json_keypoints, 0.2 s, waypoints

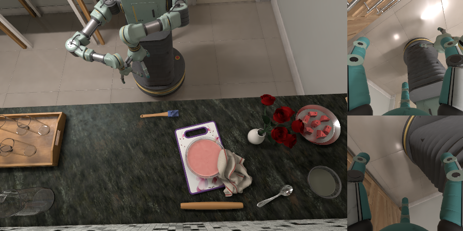R 380 -149 696, -23 15 -96, -66 71 27, 142, tips 0 -82 147, 71 41 147, -71 41 147. L 522 -17 987, 0 0 -100, 0 -100 0, 142, tips 0 82 147, 71 -41 147, -71 -41 147. Base. Camera 1179 181 1899, -36 -2 -93, 3 100 -4
{"right": {"points": [407.5, -167.7, 811.3, 433.4, -206.5, 674.2, 327.2, -92.0, 717.5], "thumb": [0.0, -81.9, 146.6], "index": [70.8, 40.8, 146.7], "middle": [-70.7, 40.8, 146.7]}, "left": {"points": [521.8, -17.5, 1106.8, 521.7, -98.4, 986.7, 521.4, 63.7, 986.9], "thumb": [0.0, 82.0, 146.6], "index": [71.1, -41.0, 146.5], "middle": [-71.1, -41.0, 146.5]}, "base": [0.0, 0.0, 0.000]}

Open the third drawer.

{"right": {"points": [416.2, -172.3, 812.4, 460.7, -223.8, 684.6, 349.3, -107.3, 701.6], "thumb": [0.0, -81.8, 146.7], "index": [70.7, 40.8, 146.8]}, "left": {"points": [521.7, -17.5, 1106.8, 521.7, -98.5, 986.7, 521.4, 63.6, 986.8]}, "base": [0.1, 0.1, 0.000]}
